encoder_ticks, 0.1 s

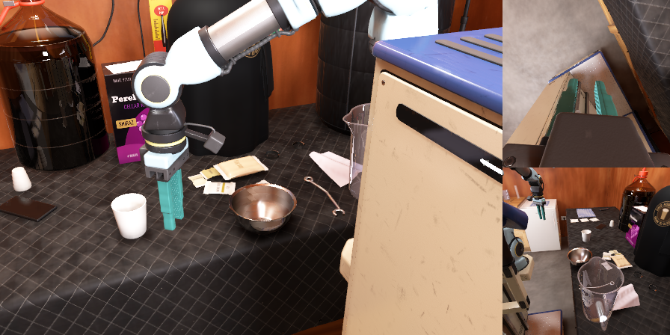R joints 16 4 -2 116 1 59 18, 541 -251 257, 1 0 -100, -59 -80 -1, 23. Torso joints 678. Camera 629 403 716, -29 -82 -49, -94 34 -1
2225,2097,2020,3367,2055,2723,2255,23,678

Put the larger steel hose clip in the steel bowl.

2270,2086,1980,3404,2051,2704,2252,23,678
